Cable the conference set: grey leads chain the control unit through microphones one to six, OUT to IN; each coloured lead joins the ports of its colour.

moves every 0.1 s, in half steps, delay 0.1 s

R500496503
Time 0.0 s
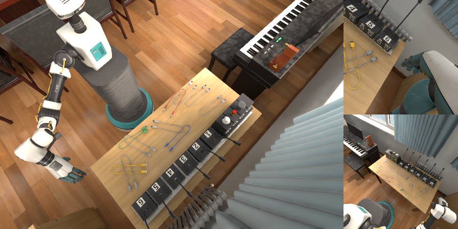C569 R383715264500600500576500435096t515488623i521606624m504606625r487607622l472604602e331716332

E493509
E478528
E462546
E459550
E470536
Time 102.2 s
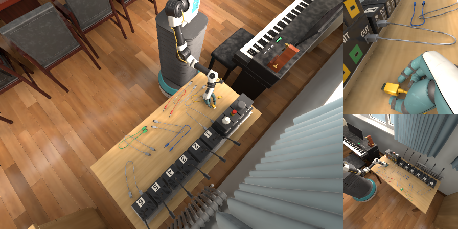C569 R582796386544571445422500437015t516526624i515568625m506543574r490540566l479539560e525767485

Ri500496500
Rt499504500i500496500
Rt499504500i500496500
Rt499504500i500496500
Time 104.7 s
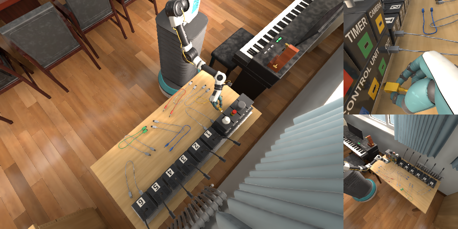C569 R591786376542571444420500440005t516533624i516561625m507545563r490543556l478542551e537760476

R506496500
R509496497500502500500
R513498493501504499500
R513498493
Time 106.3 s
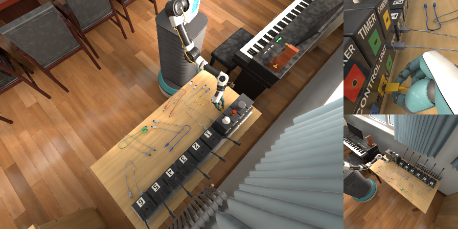C569 R596787374544572446420504440001t512536623i527558625m507545563r490543556l478542551e541756474

R496496501499496501500i490483492
R487496504497490503500t509517494i489487494
R480498505497486503500t510510498i492488496
R480496505496486501500t510508498i499488496
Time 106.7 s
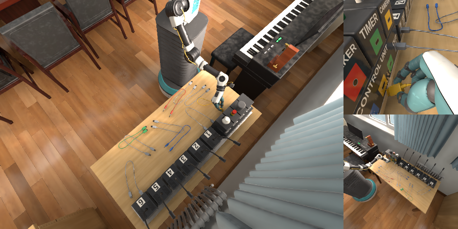C569 R595787374545572447422502437001t506537622i517561625m507545563r490544556l478542551e538759475

R487496504497488500500t508510498i500486496
hold
Ri502486496
hold
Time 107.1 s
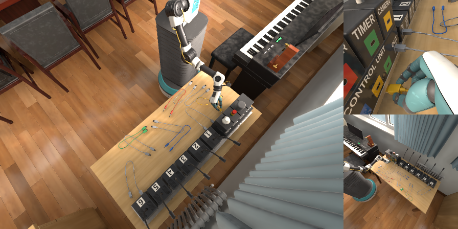C569 R593787375548571449427501432005t512533624i515561626m507545563r490544556l478542551e535760475

hold
R491496508
R483496519
R468496533
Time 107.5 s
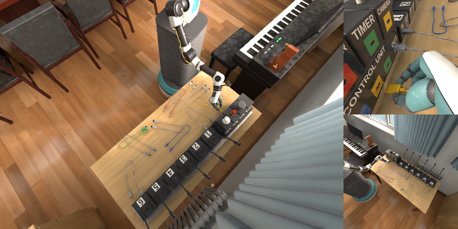C569 R592787376548571449427501432005t512533624i515561626m507545563r490544556l478542551e533761476

R458498546499498501500
R454510550499496501500
R456522547499496501500
R471532530497498500500
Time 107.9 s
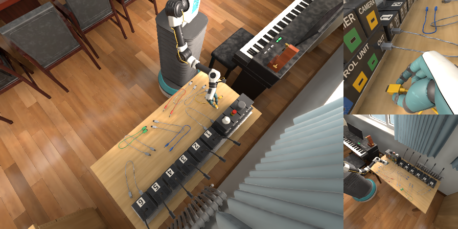C569 R584789384549571450428500431005t512533624i515561626m507545563r490544556l478542551e523767483

R485536517
R497532506
R500522503
hold
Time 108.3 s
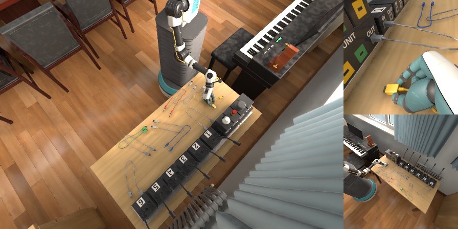C569 R582795386549571449428500430005t513533625i515561626m507545563r490544556l478542551e521768485

hold
Rt501513496
hold
Rt500513496
Rt500507498i501493498
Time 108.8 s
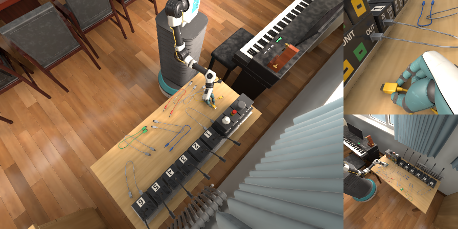C569 R582795386549571449428500430005t514533625i515561626m507545563r490544556l478542551e521768485

Rt500499500i500499500
Rt500498500i500502500
Rt500496500i500504500
Rt500490500i500510499m500500502r500499502l500499501
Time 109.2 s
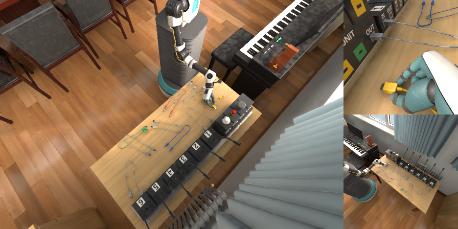C569 R582796386549571449428500430008t515531625i515564626m507545563r490544556l478542551e521768485

Rt500489499m500497504r500498506l501498505
Rt500490500i500504500m500500506r500499504l500499503
Rm499500506r500497504l501499505
Rt499497500i500499500m499500506r500498504l501499504
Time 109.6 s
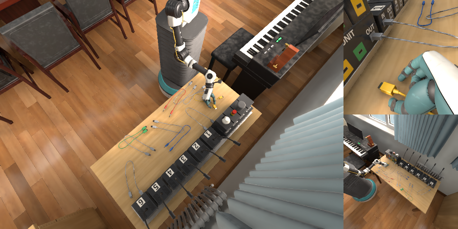C569 R582796386549571449428500430023t516520624i515571626m507544569r490541561l478540555e521768485

Rm500500502r500499505
Rt499500500m500500502l500500502
Rt499501500m500500502l500500501
R498486504t499502500m500500502
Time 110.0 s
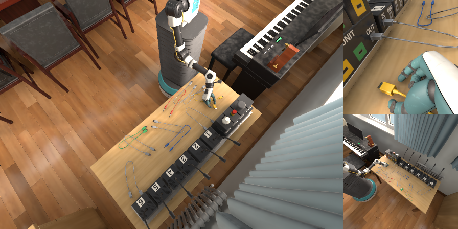C569 R582796386549571449428500430023t515519624i515571625m506543573r490540566l479539559e521768485

R497468506t500503500m500500502
R487448515t500503500
R471432530
R464434540
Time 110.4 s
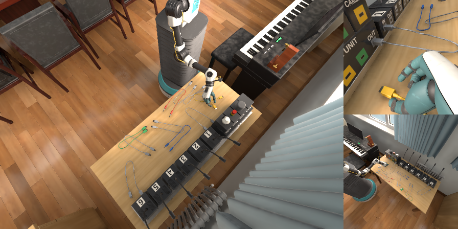C569 R579788388549571449428500430020t515522624i515571625m506543574r490540566l479539559e519769486

R470448535
R481468524
hold
hold
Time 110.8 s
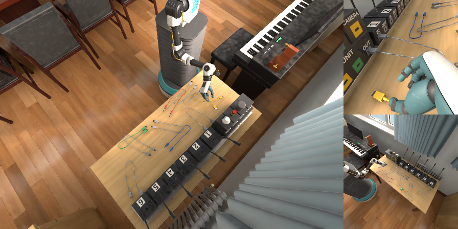C569 R575781393549571449428500430019t515523624i515571625m506543574r490540566l479539559e515770489

hold
hold
R504494502500504500500
R508492503500508500500t501506499i501493499m500500499
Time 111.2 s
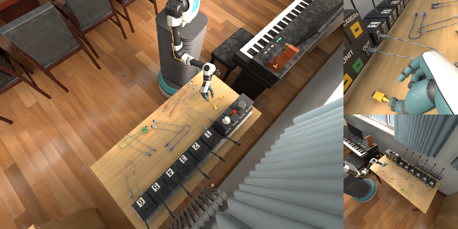C569 R575781393549571449428500431019t515523624i515571625m506543574r490540566l479539559e515770489

R516496502500516500500t501502500i500498500m500501500
R518504502500520500500t501508498i501492498m500500499r500500499l500500499
R516512502500516500500t500499500i499502500m500500501r500500501l500500501
R507516502r500500501l500500501
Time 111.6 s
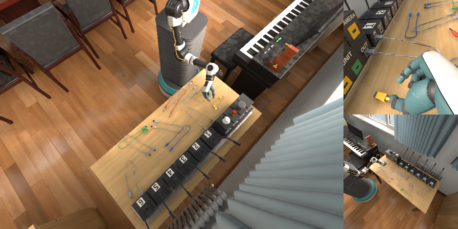C569 R578782393543571444421500439011t516529623i516565624m506543574r490540566l478539559e522769489

R500512503500502500500t499496501i499504501
hold
hold
hold
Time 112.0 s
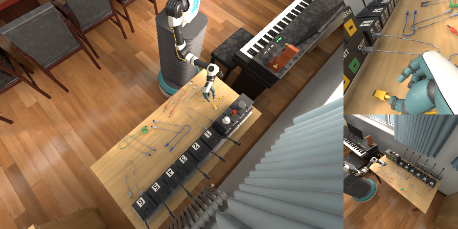C569 R578784393542571444420500440017t515525624i515569625m506543575r490540566l478539560e522769490

R507504493
R515514483
R523528472
R526538467
R525540471
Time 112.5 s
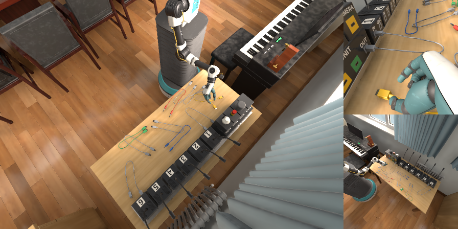C569 R581788389542571444420500440017t515525624i515569625m506543575r490540566l478539560e526767486

R516536479
R507526493
R501516499
R500508503
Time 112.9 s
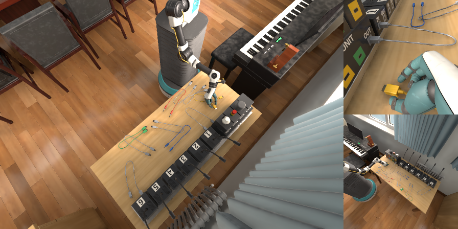C569 R584795385542571444420500440017t515525624i515569625m506543575r490540566l478539560e528766484

hold
hold
hold
Rt499504500i500496500
hold
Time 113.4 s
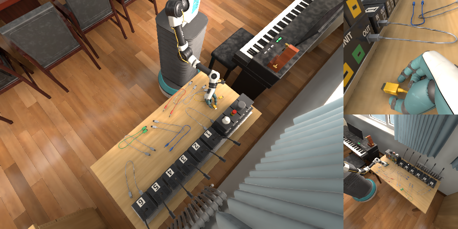C569 R584796385543571444420500440016t516525624i515569625m506543575r490540566l478539560e528766484

Rt499504500i500495500
Rt499504500i500495500
Rt499504500i500495500
Rt499504500i500494500
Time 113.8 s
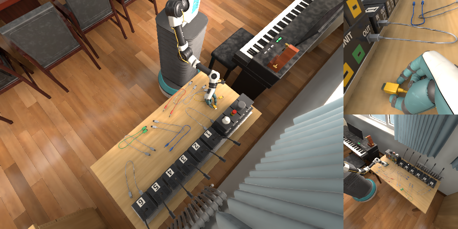C569 R584796385543571444420500440009t516529624i516564626m506543575r490540566l478539560e528766484

Rt499504500i500494500
Rt499500500i500497500
Rt500510497i502489496m500500498r500500498l501500499
Rt501520493i503480492m500500497r500500497l501500497
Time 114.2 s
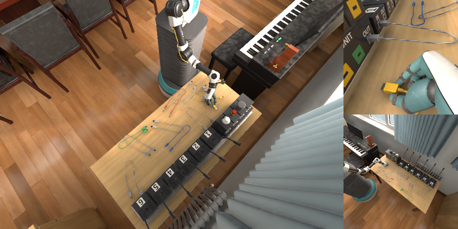C569 R584796385542571444420500440007t516530625i515561626m506543575r490540566l478539560e528766484

Rt502528490i505473488m500500497r500500497
Rt502527490i505474489m500500497r500500497l501500497
R499490501m500500497r500500497
R500478503m500500497r500500497l500500498
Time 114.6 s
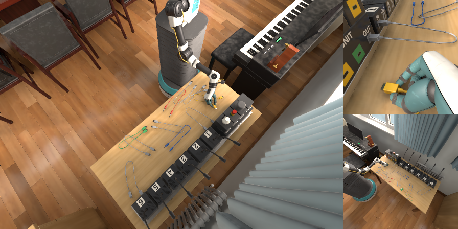C569 R584796385543571444420500440004t516532625i516558626m506544571r490540562l479539556e528766484

R501454499t501524491i504477490m500500497r500500497l500500498
R504428493t501516495i503484494m500500497r500500497l500500498
R515432481t500513496i501487495m500500497r500501497l500501498
R532468464m500500497l500501498
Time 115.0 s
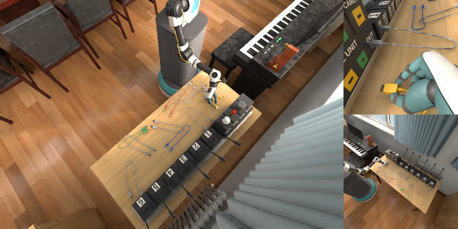C569 R584787384543571444420500440005t515532624i517559626m507544567r490540559l479540554e530765482

R541502456m500500497l500501498
R535508464m500501498r499501499
R520500481t502516495i503484494m500501498l500501499
Rt501514496i502486495r500501499
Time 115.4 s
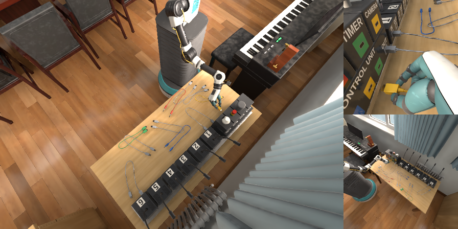C569 R591787376542571444420500440005t514532624i516559626m507544564r490541557l478541552e537760477

Rt501513496r500501499
R500496503r500502499
hold
hold
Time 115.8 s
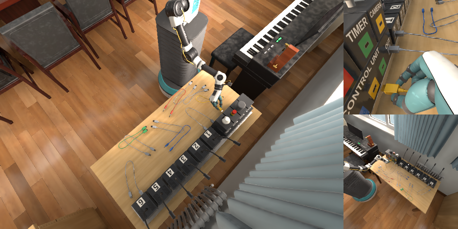C569 R592786376542571444420500440006t514531624i516559626m507545563r490543556l478542551e537760476

R501496499502502496500
R504496496503506494500
R509496492506508492500
R512496492509510492500
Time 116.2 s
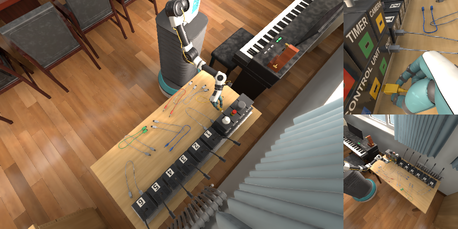C569 R592787375543571444419502441006t514531624i516559626m507545563r490543556l478542551e539758475

R510494493507508493500
R509496497
R507496502
R507496504
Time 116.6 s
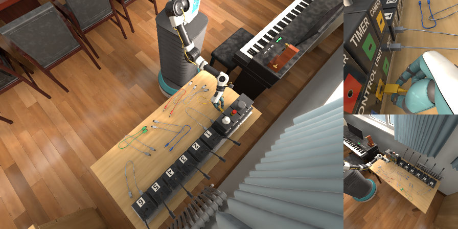C569 R594787374543572445417508445006t514532624i516559626m507545563r490543556l478542551e541756474

R507494502502498496500t501515496i503485495
R508496500503496494500t501517495i503482494
Rt503520494i504480492
Rt504521493i504476490
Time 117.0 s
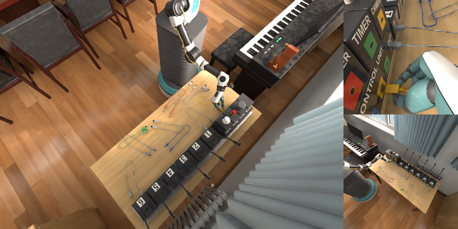C569 R595787374545571446418510444005t511533624i516560626m507545563r490543556l478542551e541756473

Rt505523492i503474489
R504494499t506525490i503473487
hold
hold
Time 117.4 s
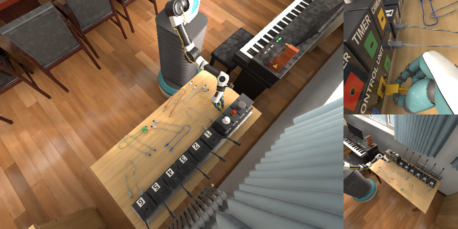C569 R595786374545571447418510444004t511533624i517559626m507545563r490543556l478542551e542756473

R500498500500498500500
R496498501499496501500
R489498503499490501500
R484496504497484503500
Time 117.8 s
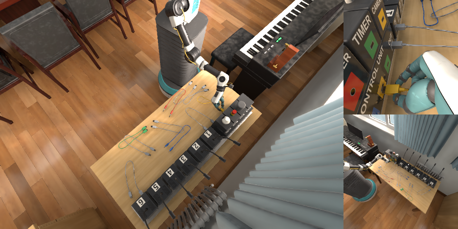C569 R595787374546572447418510443004t511533624i517559626m507545563r490543556l478542551e540757474

R482496504497484503500t506519494i502480492
R487494504497488500500t505512497i501487496
Rt505513497
R497496503500498500500
